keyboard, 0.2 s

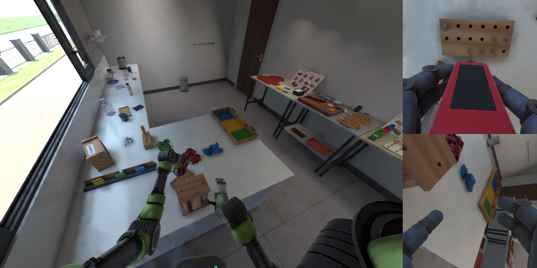R 83 674 309, -6 49 87, 15 -86 49, 67, tips 0 -43 146, 12 42 146, -12 41 147. L -134 810 489, 0 100 0, 72 0 70, 35, tips 0 27 144, 12 -26 146, -12 -25 146. Base. Head -6 43. Camera 1838, 0 69 73, 100 0 0

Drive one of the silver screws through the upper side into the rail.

L> f10 s1 x15
